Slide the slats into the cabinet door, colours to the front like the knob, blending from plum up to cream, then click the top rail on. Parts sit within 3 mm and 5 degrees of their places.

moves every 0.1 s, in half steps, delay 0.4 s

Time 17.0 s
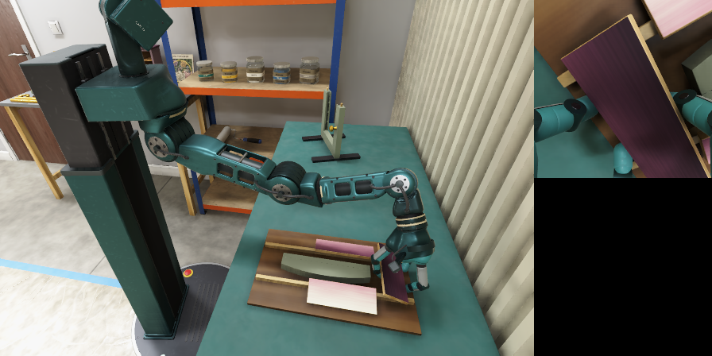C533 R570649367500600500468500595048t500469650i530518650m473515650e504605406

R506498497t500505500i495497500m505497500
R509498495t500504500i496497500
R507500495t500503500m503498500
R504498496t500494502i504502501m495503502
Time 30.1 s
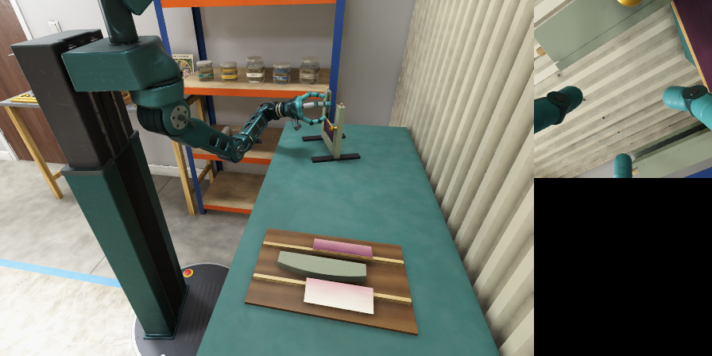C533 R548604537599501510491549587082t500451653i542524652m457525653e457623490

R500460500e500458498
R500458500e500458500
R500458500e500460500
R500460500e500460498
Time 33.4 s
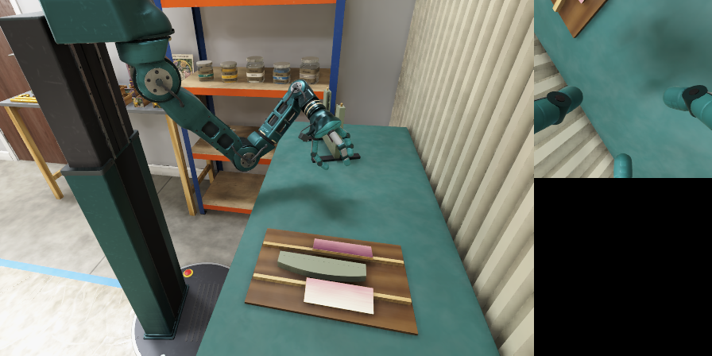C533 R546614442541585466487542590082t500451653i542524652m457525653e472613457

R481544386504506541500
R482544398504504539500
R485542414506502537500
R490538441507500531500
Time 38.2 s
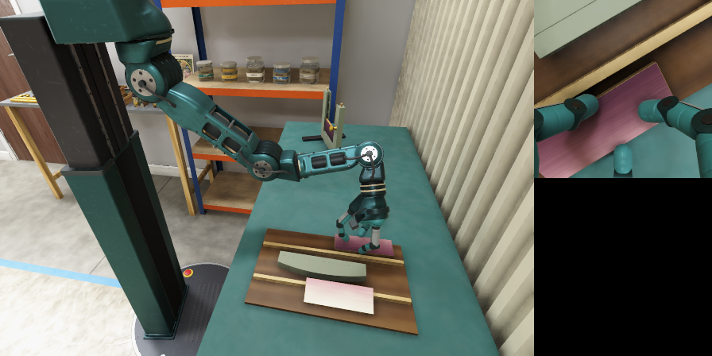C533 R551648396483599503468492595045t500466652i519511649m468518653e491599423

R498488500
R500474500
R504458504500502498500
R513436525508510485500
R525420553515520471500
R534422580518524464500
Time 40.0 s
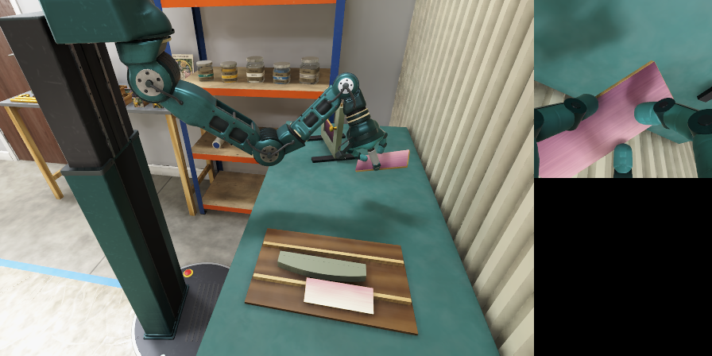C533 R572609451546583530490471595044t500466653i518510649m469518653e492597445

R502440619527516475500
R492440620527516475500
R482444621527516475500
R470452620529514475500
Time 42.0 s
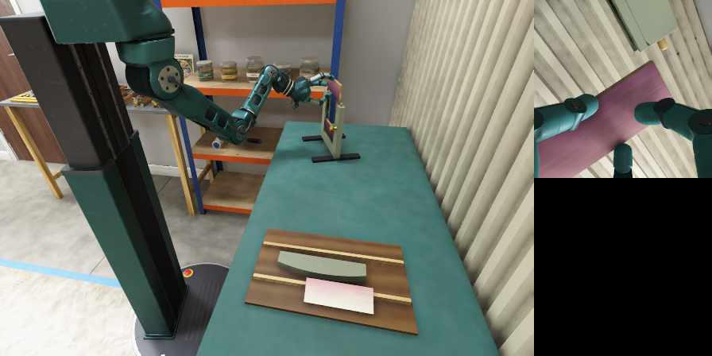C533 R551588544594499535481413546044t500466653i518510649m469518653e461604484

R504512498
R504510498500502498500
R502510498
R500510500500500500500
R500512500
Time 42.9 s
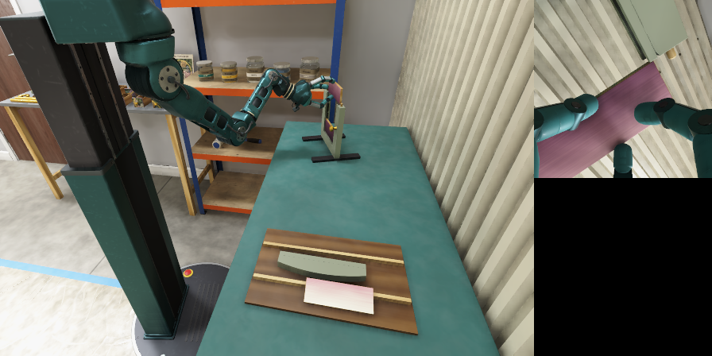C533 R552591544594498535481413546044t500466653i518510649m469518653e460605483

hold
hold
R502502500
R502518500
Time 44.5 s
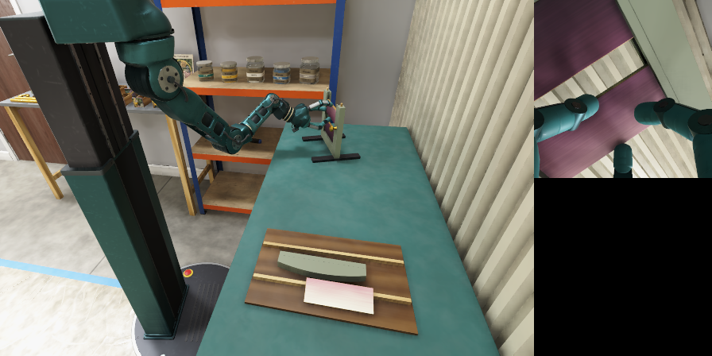C533 R552615544594498535481413546044t500466653i518510649m468518653e457610479

Rt500485500i519511502m488507500
Rt500487500m491505500
Rt500490500
Rt500491500
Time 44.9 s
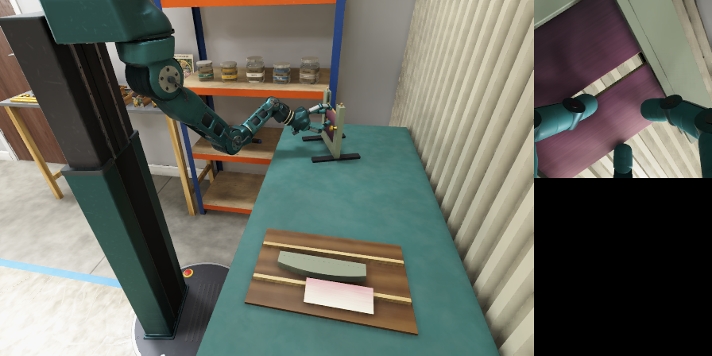C533 R552617544594498535481413546059t500460652i531518652m466519652e457610479

Rt500491500
R502506498
R502508498t500492501
R498508498t500492501
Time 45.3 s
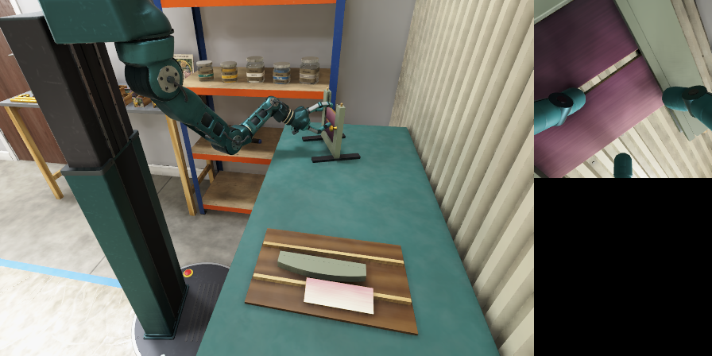C533 R552616544594498535481413546080t500453652i542524652m458524652e457610479

R496508498
R490504499t500492501
R486500499
R480496498t500502500
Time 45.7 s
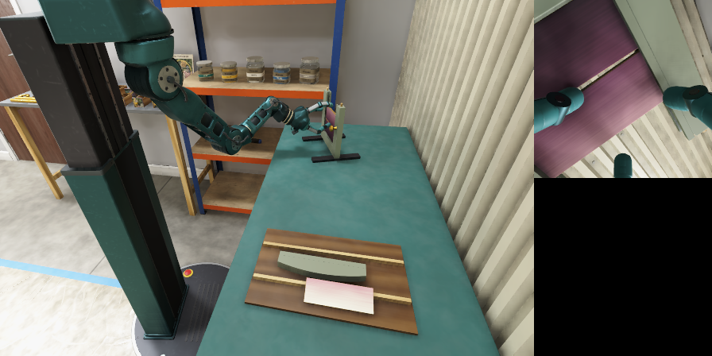C533 R551617544594498535481413546081t500451652i542524652m458524652e457611479

R476496498t500506500
R476494498t500507500
R480496498
hold
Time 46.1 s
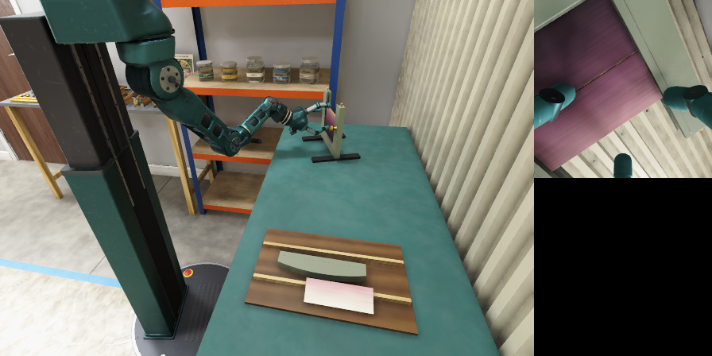C533 R549617544594499535482413546086t500444653i542524652m458524652e455612477

R496498500
hold
hold
R488500495514508501500
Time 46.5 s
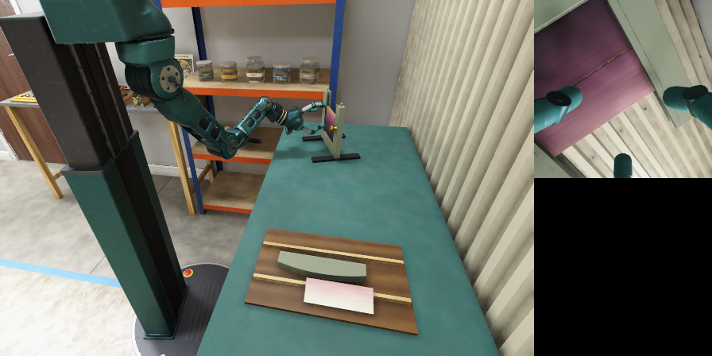C533 R545616543594498535482413546081t500451653i542524652m458524652e453613477

R476500483530518505500
R471502465542526506500
R475500447546530505500
R483502430546532505500
R490502417546534505500
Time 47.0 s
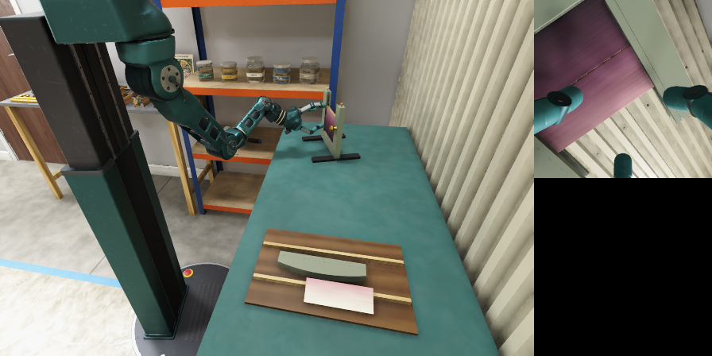C533 R543616542595497531484410541081t500451653i542524652m458524652e452614476

R498502405546536505500
R500502401544538504500
R505504396544538504500
R507506394544538502500
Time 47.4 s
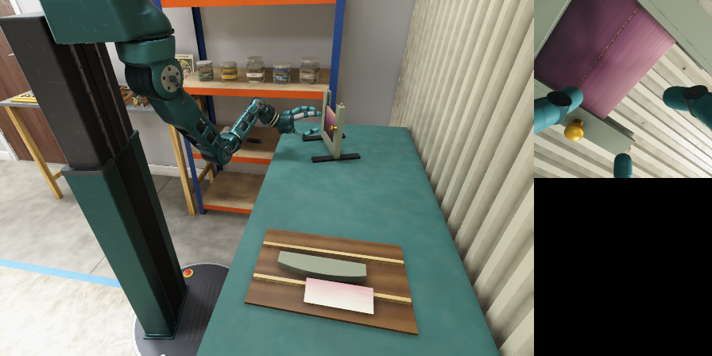C533 R539616528600495505494401509081t500451653i542524652m458524652e447618471

R509506392544538502500
R509506392542538502500
R511508393542538502500
R511510393542540502500
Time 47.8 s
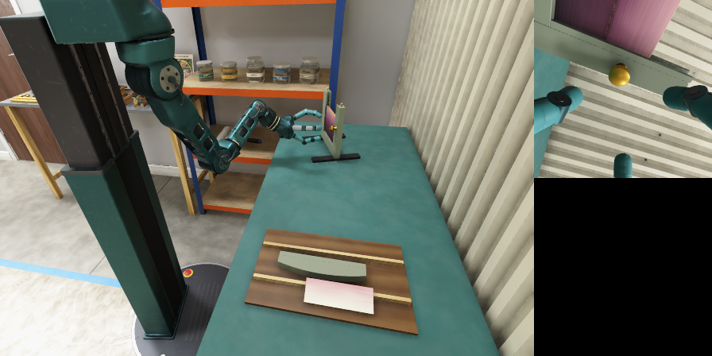C533 R539617509598500481496402482081t500451653i542524652m458524652e446621466

R511510391542540502500
R511510391542540502500
R513510391540538502500
R511510391540540500500
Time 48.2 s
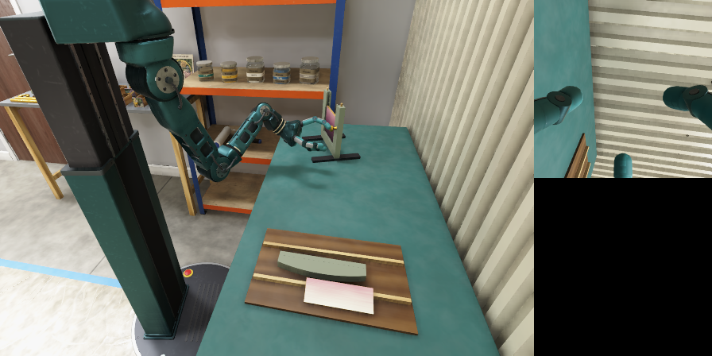C533 R541619486590511457489411455081t500451653i542524652m458524652e446623458

R509510390540540500500
R509510390540540500500
R509510390540540500500
R507510390540540498500
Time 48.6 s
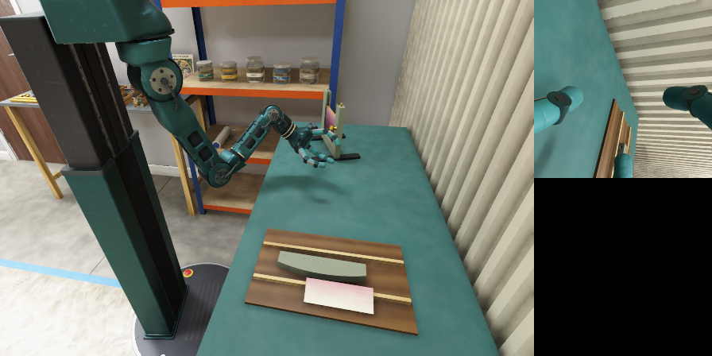C533 R543622460573530438473430434081t500451653i542524652m458524652e449625451

R505510390540540498500
R503510390540540498500
R501510390540540498500
R499510389540540498500
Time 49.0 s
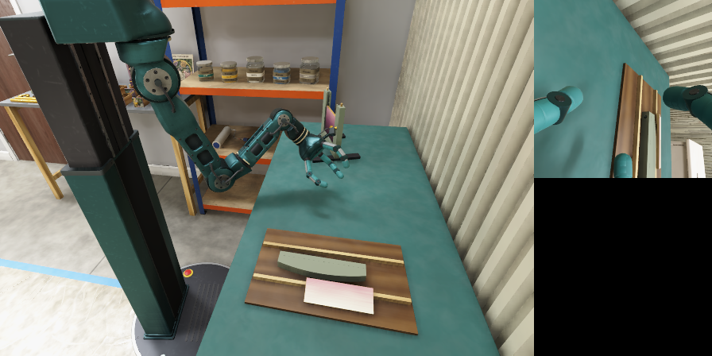C533 R544625439556547432455448427081t500451653i542524652m458524652e452625446

R497510389541540496500
R495510391541540496500
R493510391541540496500
R491510391541540496500
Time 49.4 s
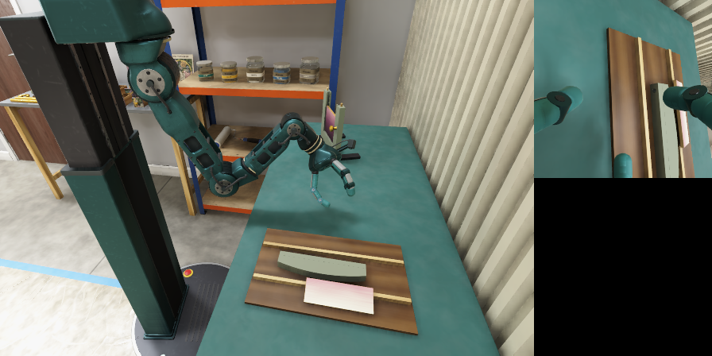C533 R544628414535569437431473433081t500451653i542524652m458524652e459623436

R489508390541540494500
R487508392541538494500
R487508394541538494500
R484508396541538494500
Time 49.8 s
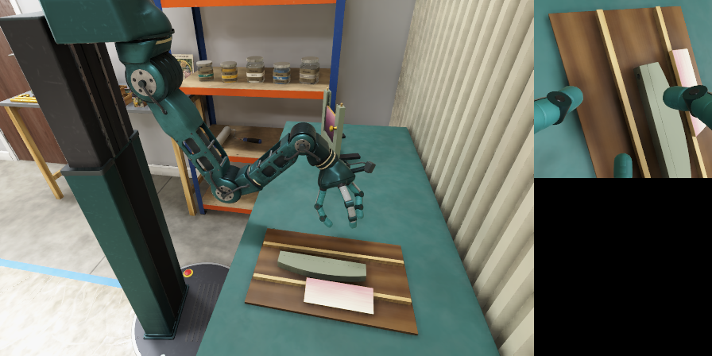C533 R543630394522583449416490447081t500451653i542524652m458524652e463621427

R484506402541538492500
R483508410541536492500
R484508422543536492500
R485510434543534492500
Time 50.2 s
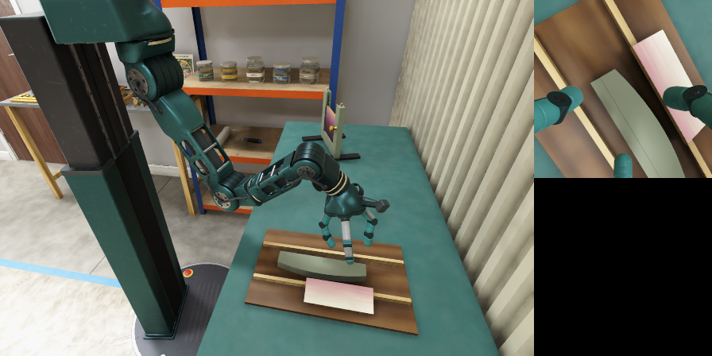C533 R539632370514596474403508476081t500451653i542524652m458524652e467615409

R489510453539530492500
R491510471533526493500
R495510485529520495500
R499508494522516496500
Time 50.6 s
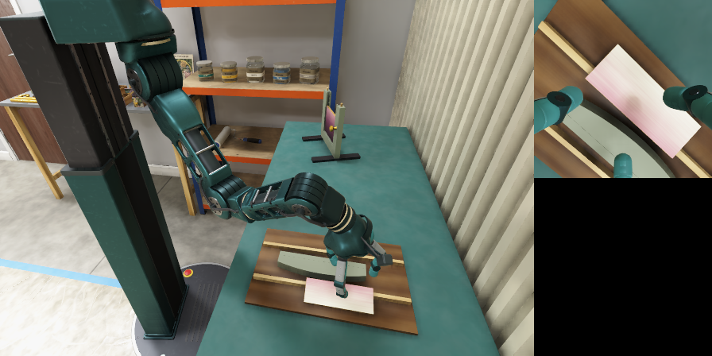C533 R536634354516599501401516505081t500451653i542524652m458524652e466609396

hold
R500502502
R500502502500500500500
hold
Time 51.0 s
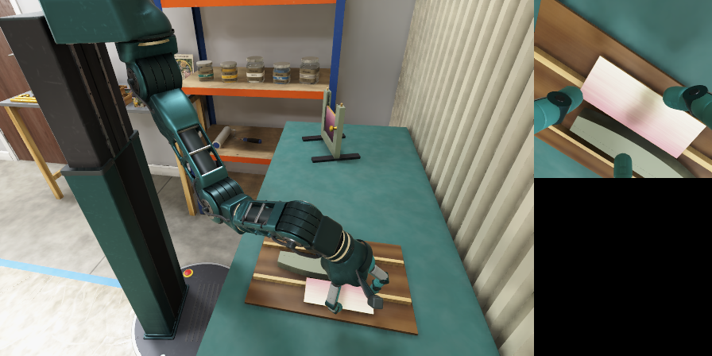C533 R535636351521596520404516524081t500451653i542524652m458524652e465606390

R500500500
R500502500t500503499i498499500m502499500
R502516502t500505499i496498500m504498500
R503532506502500498500t500505500
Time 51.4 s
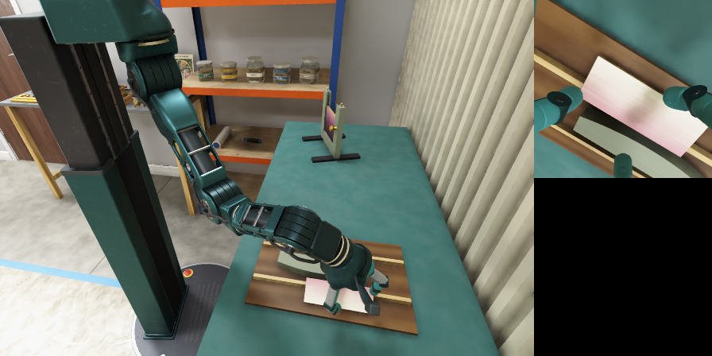C533 R535637351522595521405516525081t500451653i542524652m458524652e465606390

R507536509t500505500i496498500m504498500
R507532507t500501500
R506524505t500505499i493496499m507496499
R504518504t500501500i499499500m501499500
R502510502t500504499i495497499m505497499
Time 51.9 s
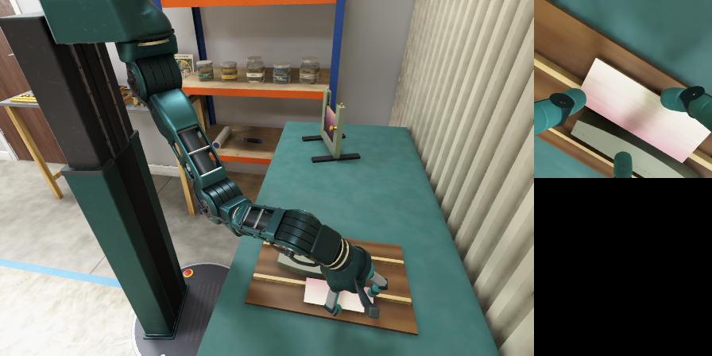C533 R535640351522595522405516525074t500455652i539523652m460523652e464607391

R502508502t500501501i499499501m501499501
Rt500507501i494497501m506496501
Rt500503501i499499501m502499501
Rt500502499i496498499m504498499
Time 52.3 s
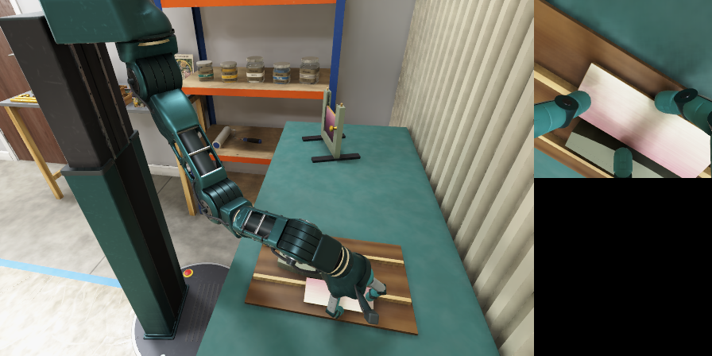C533 R537645353522595522405516525064t500459652i535520652m465520652e464608392

Rt500501499i495497498m506497498
Rt500501499
Rt500505499i491495498m509495498
Rt500506499i490494497m510494497
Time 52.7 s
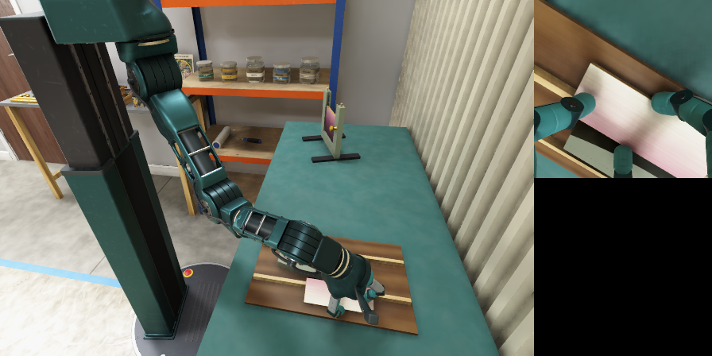C533 R537646353522595522405517525058t500464653i532519653m467519653e464608392

Rt500506499i488493497m511493497
Rt500504499i487493496m513493496
hold
hold
hold
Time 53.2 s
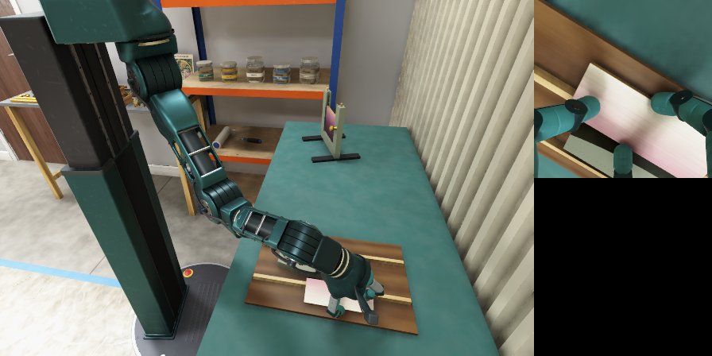C533 R537646353522595522405517525053t500470651i532519652m468518652e464608392

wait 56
R500494500
R500486500
R500472500
R502462502498498498500
R502448516489490489500
R506440539476480477500
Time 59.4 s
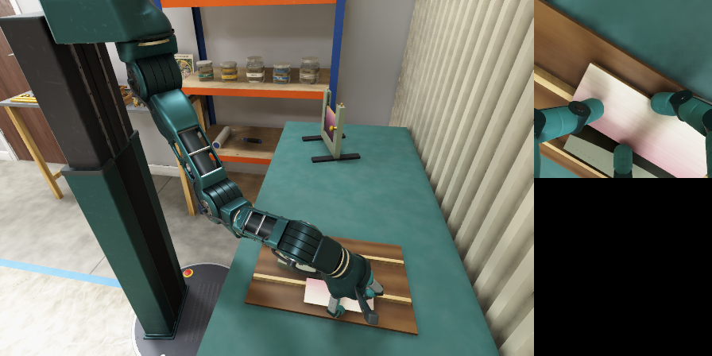C533 R537645353522595522405517525052t500472650i532518652m468518652e464608392

R511440571471474471500
R518446596471470469500
R521454615473470471500
R520458619475470473500
